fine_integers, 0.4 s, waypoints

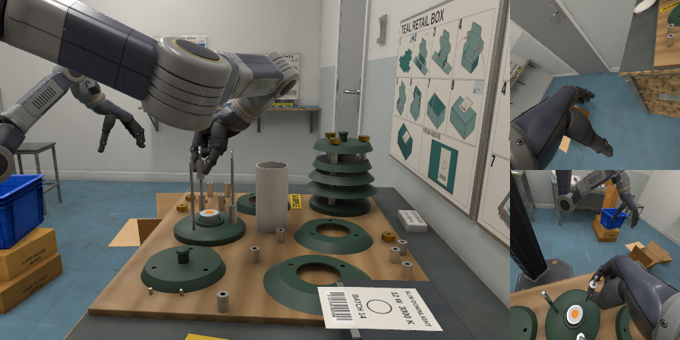R 452 -148 135, -41 -5 -91, -14 99 0, 1, tips 13 35 124, 19 58 125, 6 45 63, -10 43 56, -22 42 51. L 436 273 119, 0 0 -100, -100 0 0, 96, tips 15 12 123, 21 -106 124, 4 -106 125, -13 -107 122, -28 -104 102. Base. Camera 67 -813 321, 60 76 -25, 79 -62 0
45191,-14781,13506,1854,-27140,374,126,1302,3520,12378,1929,5801,12540,640,4492,6319,-1022,4264,5613,-2183,4191,5092,43571,27318,11850,22202,-22207,-35,9600,1501,1198,12309,2112,-10566,12423,400,-10620,12530,-1257,-10690,12154,-2817,-10437,10222,0,0,0

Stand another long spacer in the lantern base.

45117,-14763,7305,1829,-27159,341,0,2006,5557,11565,1972,3709,11616,643,4491,6218,-1037,4292,5608,-2141,4193,5085,43528,27306,11886,22209,-22212,-16,9600,1501,1198,12309,2112,-10566,12423,400,-10620,12530,-1257,-10690,12154,-2817,-10436,10223,-9,-4,-2
